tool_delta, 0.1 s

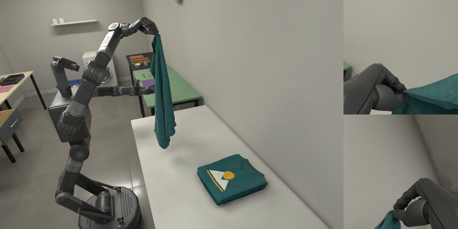R -97 155 1171, 83 52 -19, 51 -85 -9, 0, tips 16 37 125, 21 50 126, 8 48 125, -11 42 119, -28 49 109. L -101 601 1372, 83 35 -43, -53 27 -80, 0, tips 15 -40 125, 22 -51 126, 4 -49 126, -12 -47 122, -28 -49 109. Base. Camera 1817, -4 50 87, 100 7 0

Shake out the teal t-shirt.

R480502505502506496501t504542477i497477488m497489494r500500500l500500500 L512482467500493510500t505460477i497524488m501512494r500500500l500499500 B500500500
